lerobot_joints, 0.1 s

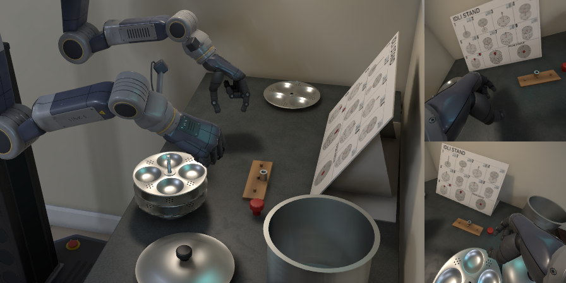R joints 15 18 -15 93 28 -73 4, 531 -115 167, -4 41 -91, 99 11 1, 17, tips 15 24 124, 15 69 125, 6 43 73, -10 40 65, -22 39 59. L joints -1 0 3 101 5 -59 23, 490 181 106, 13 -32 -94, -94 -34 -1, 32, tips 16 -14 124, 15 -79 125, 7 -44 74, -10 -40 66, -21 -39 60. Torso joints 679. Base. Camera 898 -1080 884, -29 78 -55, 94 33 -3
{"right_j1.pos": 14.6, "right_j2.pos": 18.3, "right_j3.pos": -15.2, "right_j4.pos": 92.6, "right_j5.pos": 28.1, "right_j6.pos": -73.1, "right_j7.pos": 4.0, "right_grip.pos": 18, "right_thumb_x.pos": 15.2, "right_thumb_y.pos": 24.2, "right_thumb_z.pos": 123.8, "right_index_x.pos": 15.3, "right_index_y.pos": 69.3, "right_index_z.pos": 124.8, "right_middle_x.pos": 6.3, "right_middle_y.pos": 43.4, "right_middle_z.pos": 73.2, "right_ring_x.pos": -9.7, "right_ring_y.pos": 40.1, "right_ring_z.pos": 65.4, "right_little_x.pos": -21.5, "right_little_y.pos": 38.9, "right_little_z.pos": 58.9, "left_j1.pos": -1.0, "left_j2.pos": 0.0, "left_j3.pos": 3.4, "left_j4.pos": 100.8, "left_j5.pos": 5.0, "left_j6.pos": -59.0, "left_j7.pos": 23.4, "left_grip.pos": 34, "left_thumb_x.pos": 15.5, "left_thumb_y.pos": -14.1, "left_thumb_z.pos": 124.4, "left_index_x.pos": 15.3, "left_index_y.pos": -79.2, "left_index_z.pos": 125.3, "left_middle_x.pos": 6.7, "left_middle_y.pos": -43.9, "left_middle_z.pos": 74.3, "left_ring_x.pos": -9.7, "left_ring_y.pos": -39.9, "left_ring_z.pos": 66.0, "left_little_x.pos": -21.2, "left_little_y.pos": -39.1, "left_little_z.pos": 59.8, "t1.pos": 678.6, "forward.pos": 0.0, "left.pos": 0.0, "turn_left.pos": 0.0}

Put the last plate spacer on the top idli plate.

{"right_j1.pos": 10.6, "right_j2.pos": 22.0, "right_j3.pos": -15.9, "right_j4.pos": 86.3, "right_j5.pos": 28.7, "right_j6.pos": -68.3, "right_j7.pos": 8.2, "right_grip.pos": 22, "right_thumb_x.pos": 14.7, "right_thumb_y.pos": 21.5, "right_thumb_z.pos": 124.4, "right_index_x.pos": 14.9, "right_index_y.pos": 72.0, "right_index_z.pos": 125.3, "right_middle_x.pos": 6.2, "right_middle_y.pos": 43.7, "right_middle_z.pos": 73.3, "right_ring_x.pos": -9.7, "right_ring_y.pos": 40.2, "right_ring_z.pos": 66.3, "right_little_x.pos": -20.9, "right_little_y.pos": 39.0, "right_little_z.pos": 58.5, "left_j1.pos": 3.4, "left_j2.pos": 3.3, "left_j3.pos": 7.5, "left_j4.pos": 96.4, "left_j5.pos": 9.1, "left_j6.pos": -58.2, "left_j7.pos": 17.2, "left_grip.pos": 33, "left_thumb_x.pos": 15.8, "left_thumb_y.pos": -14.2, "left_thumb_z.pos": 124.6, "left_index_x.pos": 15.2, "left_index_y.pos": -79.6, "left_index_z.pos": 125.3, "left_middle_x.pos": 6.7, "left_middle_y.pos": -43.9, "left_middle_z.pos": 74.4, "left_ring_x.pos": -9.8, "left_ring_y.pos": -39.9, "left_ring_z.pos": 65.6, "left_little_x.pos": -21.0, "left_little_y.pos": -39.1, "left_little_z.pos": 59.8, "t1.pos": 678.6, "forward.pos": 0.1, "left.pos": 0.1, "turn_left.pos": 0.0}
